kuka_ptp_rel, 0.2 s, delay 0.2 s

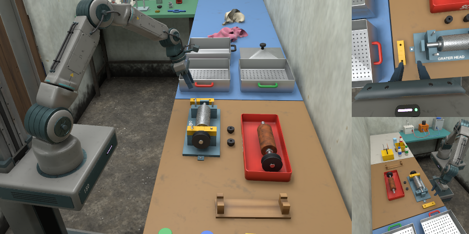R joints -73 41 -17 86 -10 43 63, 416 518 980, 36 3 -93, 8 -100 0, 36. Torso joints 545. Camera 646 -730 1647, -20 81 -55, 98 20 -5

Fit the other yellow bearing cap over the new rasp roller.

PTP_REL {A1 -1.23, A2 3.66, A3 -1.00, A4 -0.43, A5 -0.69, A6 -2.98, A7 2.55}
